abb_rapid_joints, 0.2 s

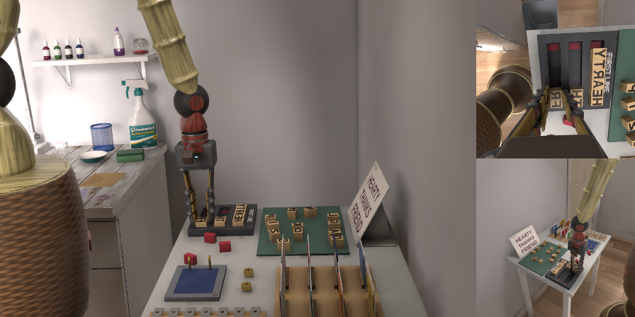R joints -4 17 41 106 0 15 -63, 472 32 42, 1 0 -100, 92 -39 1, 28. Torso joints 238. Base. Camera 178 -1300 550, 27 92 -27, 95 -30 -6
MoveAbsJ [-4.0,17.3,40.6,105.6,-0.2,15.5,-62.8], vmax, fine, tool0;
g_MoveTo 27.6;
Set_torso [238.0];
Set_base [0.0,0.0,0.0];

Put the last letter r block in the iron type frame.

MoveAbsJ [-4.1,17.3,40.6,105.6,-0.6,15.6,-62.3], vmax, fine, tool0;
g_MoveTo 29.8;
Set_base [0.1,0.1,0.0];
